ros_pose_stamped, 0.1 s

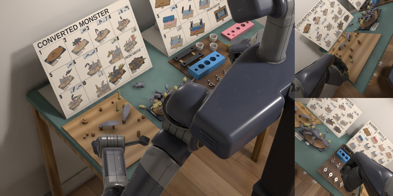R 334 -321 134, 0 0 -100, 99 17 0, 0, tips 21 44 80, 18 47 124, 6 43 74, -10 40 66, -22 39 59. L 346 252 64, -4 1 -100, -90 44 4, 7, tips 15 -36 125, 23 -59 125, 6 -58 126, -9 -41 61, -22 -40 56. Base. Camera -402 787 1345, 50 -46 -73, -66 -75 1
right_pose: {position: {x: 0.3336, y: -0.3208, z: 0.1338}, orientation: {x: -0.646, y: -0.764, z: 0.002, w: 0.001}}
right_gripper: {position: 0.0000}
right_thumb: {thumb_x: 0.0215, thumb_y: 0.0438, thumb_z: 0.0805}
right_index: {index_x: 0.0177, index_y: 0.0474, index_z: 0.1244}
right_middle: {middle_x: 0.0063, middle_y: 0.0434, middle_z: 0.0743}
right_ring: {ring_x: -0.0104, ring_y: 0.0403, ring_z: 0.0662}
right_little: {little_x: -0.0222, little_y: 0.0391, little_z: 0.0595}
left_pose: {position: {x: 0.3460, y: 0.2517, z: 0.0638}, orientation: {x: 0.528, y: -0.849, z: -0.016, w: 0.013}}
left_gripper: {position: 0.0071}
left_thumb: {thumb_x: 0.0149, thumb_y: -0.0364, thumb_z: 0.1249}
left_index: {index_x: 0.0234, index_y: -0.0588, index_z: 0.1250}
left_middle: {middle_x: 0.0065, middle_y: -0.0582, middle_z: 0.1256}
left_ring: {ring_x: -0.0095, ring_y: -0.0409, ring_z: 0.0612}
left_little: {little_x: -0.0216, little_y: -0.0401, little_z: 0.0557}
base: {forward: 0.0000, left: 0.0000, turn_left: 0.000}

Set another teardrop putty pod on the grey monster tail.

right_pose: {position: {x: 0.3214, y: -0.3140, z: 0.1355}, orientation: {x: -0.696, y: -0.718, z: 0.001, w: 0.001}}
right_thumb: {thumb_x: 0.0214, thumb_y: 0.0439, thumb_z: 0.0805}
right_index: {index_x: 0.0177, index_y: 0.0473, index_z: 0.1247}
right_middle: {middle_x: 0.0062, middle_y: 0.0434, middle_z: 0.0743}
right_ring: {ring_x: -0.0104, ring_y: 0.0404, ring_z: 0.0661}
right_little: {little_x: -0.0217, little_y: 0.0391, little_z: 0.0595}
left_pose: {position: {x: 0.3495, y: 0.2315, z: 0.1032}, orientation: {x: 0.504, y: -0.864, z: -0.013, w: 0.011}}
left_gripper: {position: 0.0000}
left_thumb: {thumb_x: 0.0149, thumb_y: -0.0425, thumb_z: 0.1233}
left_index: {index_x: 0.0235, index_y: -0.0571, index_z: 0.1245}
left_middle: {middle_x: 0.0062, middle_y: -0.0551, middle_z: 0.1240}
left_ring: {ring_x: -0.0095, ring_y: -0.0410, ring_z: 0.0610}
left_little: {little_x: -0.0214, little_y: -0.0396, little_z: 0.0560}
base: {forward: 0.0000, left: -0.0001, turn_left: 0.000}
